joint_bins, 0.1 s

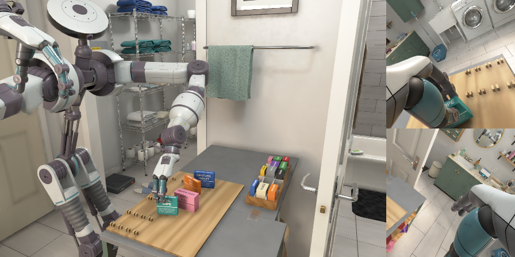R joints 3 77 65 119 90 -107 19, 405 -563 1390, 0 0 -100, 100 0 0, 119, tips 21 -14 152, 30 130 154, 6 130 155. L joints 107 20 -120 111 52 -20 36, 515 -184 906, 2 -13 -99, -18 98 -13, 14, tips 22 -41 153, 34 -75 154, 10 -75 154. Torso joints 525. Base. Camera 952 -1081 1490, -31 90 -29, 95 32 -1

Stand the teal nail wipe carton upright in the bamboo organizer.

128 128 128 128 128 128 128 255 128 128 128 128 128 128 128 128 128 135 128 128 131 134 128 128 1 128 128 128 128 128 128 128 128 128 128 128 128 128
